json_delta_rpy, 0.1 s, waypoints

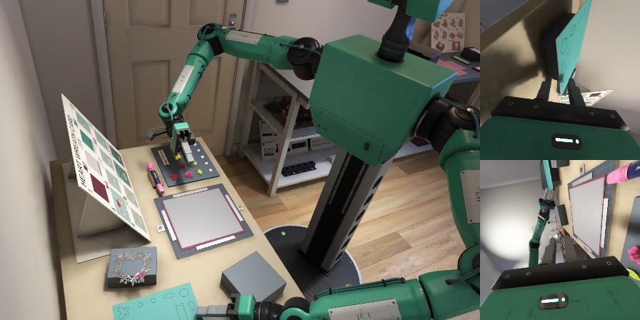R 504 -303 973, 31 92 -24, -8 -23 -97, 17. L 758 84 904, 56 -74 -38, 23 -29 93, 33. Base. Camera 1045 343 1666, -61 -50 -62, -71 69 14

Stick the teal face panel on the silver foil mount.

{"right": {"position": {"x": -0.5, "y": 1.0, "z": 0.6}, "rotation": {"roll": -0.2, "pitch": -0.3, "yaw": -0.3}}, "left": {"position": {"x": 4.0, "y": -5.1, "z": -2.8}, "rotation": {"roll": 0.1, "pitch": 0.4, "yaw": -0.1}}, "base": {"forward": 0.0, "left": -0.1, "turn_left": 0.0}}
